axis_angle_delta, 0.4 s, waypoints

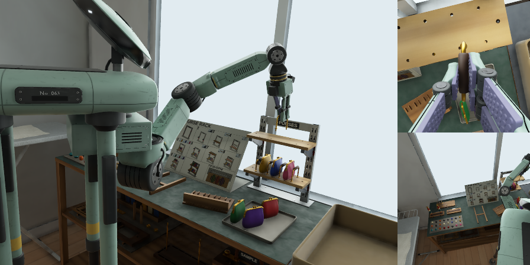R 802 38 1168, 33 7 -94, 20 -98 0, 10. Base. Camera -28 -862 1354, 45 86 -23, 89 -45 6

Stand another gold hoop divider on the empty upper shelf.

position: 7.1 -2.7 -1.3; rotation: 0.01 0.00 1.00 13.7; gripper: 0.0
base: 0.0 0.0 0.0
